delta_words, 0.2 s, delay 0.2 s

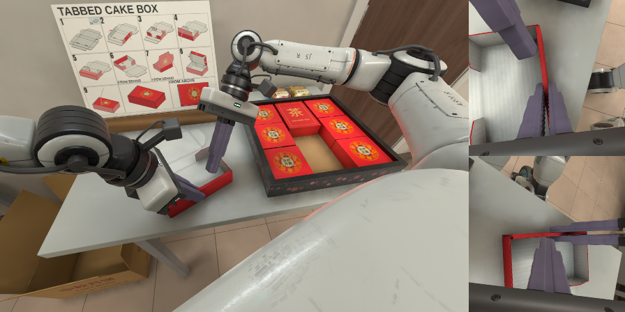R -53 326 259, -31 78 -54, -78 -53 -33, 0. L -89 369 209, 35 90 25, 58 0 -81, 6. Base. Head -32 48. Camera 401, 0 74 67, 100 0 0

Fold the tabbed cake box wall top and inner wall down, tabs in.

R right 9 down 22 near 11 tipnear 1 L left 1 down 3 tipaway 0 open 1 B500500500 E501500
